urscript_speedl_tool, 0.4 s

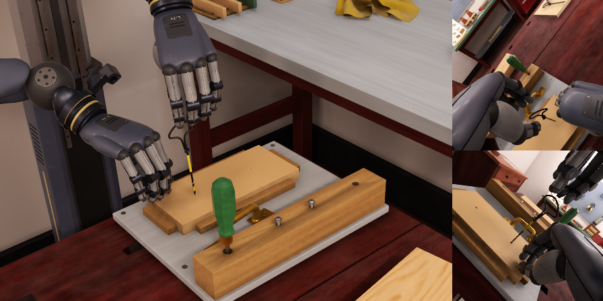R -138 581 880, 33 92 -21, 77 -39 -50, 0, tips 16 40 124, 21 56 125, 4 56 125, -12 57 121, -28 58 110. L -94 457 885, 1 100 0, -26 0 97, 32, tips 15 -22 124, 21 -69 126, 4 -69 125, -13 -69 122, -28 -70 109. Base. Camera 617, -3 51 86, 100 6 0

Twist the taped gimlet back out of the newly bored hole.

speedl(in_tool([0.000, 0.000, 0.000, 0.00, 0.00, 0.00]), a=5) # right
rq_move(217) # right
set_thumb([0.000, 0.000, 0.000]) # right
set_index([0.000, 0.000, 0.000]) # right
set_middle([0.000, 0.000, 0.000]) # right
set_ring([0.000, 0.000, 0.000]) # right
set_little([0.000, 0.000, 0.000]) # right
speedl(in_tool([-0.017, 0.005, 0.001, 0.01, 0.00, 1.95]), a=5) # left
rq_move(177) # left
set_thumb([0.000, 0.000, 0.000]) # left
set_index([0.000, 0.000, 0.000]) # left
set_middle([0.000, 0.000, 0.000]) # left
set_ring([0.000, 0.000, 0.000]) # left
set_little([0.000, 0.000, 0.000]) # left
set_base([0.000, 0.000, 0.000])
